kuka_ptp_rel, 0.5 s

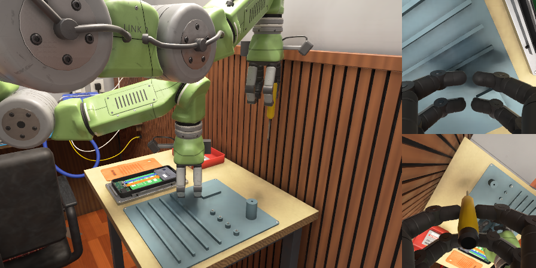R joints -12 36 36 46 105 165 -91, 627 -87 1061, 0 0 -100, -89 -46 0, 11, tips 19 -14 130, 18 13 131, -18 6 130, -18 -6 130. L joints -26 9 22 73 130 131 29, 492 5 853, 2 3 -100, 63 78 4, 6, tips 18 11 131, 18 -11 130, -18 -11 131, -18 11 131. Torso joints 769. Base. Camera 116 -478 1218, 61 72 -34, 76 -65 0

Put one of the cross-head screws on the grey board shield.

R: PTP_REL {A1 -0.01, A2 -0.10, A3 0.15, A4 -0.02, A5 -0.06, A6 0.06, A7 -0.05}
R: GRIP(0.0)
L: PTP_REL {A1 -6.85, A2 12.67, A3 -8.07, A4 -8.78, A5 4.34, A6 -1.16, A7 35.58}
L: GRIP(5.9)
